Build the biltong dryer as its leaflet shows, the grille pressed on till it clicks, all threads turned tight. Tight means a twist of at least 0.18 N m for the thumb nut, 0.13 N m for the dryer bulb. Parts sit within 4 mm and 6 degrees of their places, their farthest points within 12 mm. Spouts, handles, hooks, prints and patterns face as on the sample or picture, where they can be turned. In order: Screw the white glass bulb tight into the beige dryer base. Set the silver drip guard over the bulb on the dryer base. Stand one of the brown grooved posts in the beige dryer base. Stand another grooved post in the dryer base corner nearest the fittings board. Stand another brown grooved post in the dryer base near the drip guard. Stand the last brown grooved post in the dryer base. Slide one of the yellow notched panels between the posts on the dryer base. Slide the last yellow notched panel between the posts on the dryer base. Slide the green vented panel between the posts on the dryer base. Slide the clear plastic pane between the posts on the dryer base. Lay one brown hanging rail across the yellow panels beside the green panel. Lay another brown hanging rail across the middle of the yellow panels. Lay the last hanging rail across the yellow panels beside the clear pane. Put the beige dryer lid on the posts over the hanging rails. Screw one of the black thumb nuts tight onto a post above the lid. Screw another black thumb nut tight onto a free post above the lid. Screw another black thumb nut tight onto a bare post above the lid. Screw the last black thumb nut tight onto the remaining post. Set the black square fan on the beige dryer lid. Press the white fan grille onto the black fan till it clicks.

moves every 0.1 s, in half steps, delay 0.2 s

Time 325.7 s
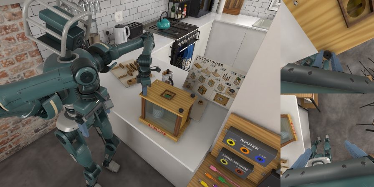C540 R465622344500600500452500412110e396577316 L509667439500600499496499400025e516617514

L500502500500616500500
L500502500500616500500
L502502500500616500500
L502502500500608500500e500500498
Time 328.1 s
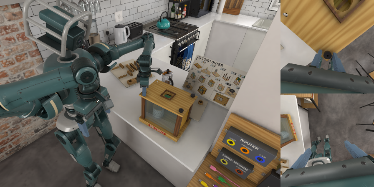C540 R465622344500600500452500412110e396578316 L509668439500600500502500400034e516616514

L500500500500386500500e500494502
L500500500500388500500
L500500500500388500500
L498500500500388502500e498494502
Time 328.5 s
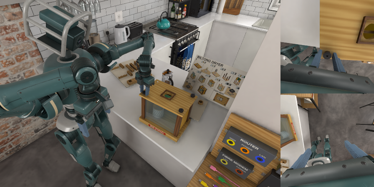C540 R465622344500600500452500412110e396577316 L509667439500600500580500441034e516615514

L500500500500390502500
L500500500500388500500
L500500500502388500500e498488498
L500500500502388500500
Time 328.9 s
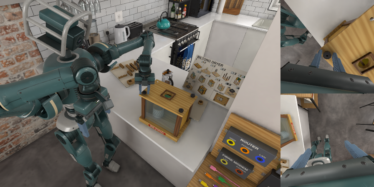C540 R465622344500600500452500412110e396577315 L509667439499600499599501517034e515614515

L500498500500388500500
L500500500500388500500
L500500500500388500500
L500500500500388500500e498490498
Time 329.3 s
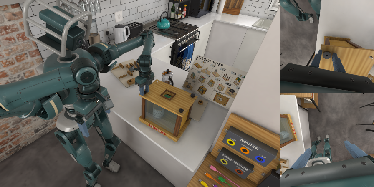C540 R465622344500600500452500412110e396578316 L509667439499600499556501583034e515612515

L500500500500388500500
L500500500502390500500
L500502500502390502500
L500500500500388500500e498492502
